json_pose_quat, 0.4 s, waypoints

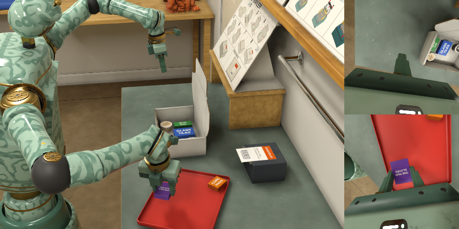R 467 -339 76, 13 23 -96, 89 -45 1, 43. L 555 279 183, 15 -1 -99, -1 -100 1, 0. Base. Camera 350 -1391 933, 12 86 -50, 99 -15 -3
{"right": {"position": [0.467, -0.339, 0.076], "rotation": [0.067, -0.843, -0.521, -0.116], "gripper": 0.043}, "left": {"position": [0.555, 0.279, 0.183], "rotation": [0.004, 0.997, -0.006, 0.075], "gripper": 0.000}, "base": [0.000, 0.000, 0.000]}

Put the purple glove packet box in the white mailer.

{"right": {"position": [0.494, -0.218, 0.096], "rotation": [0.048, -0.935, -0.325, -0.130], "gripper": 0.032}}
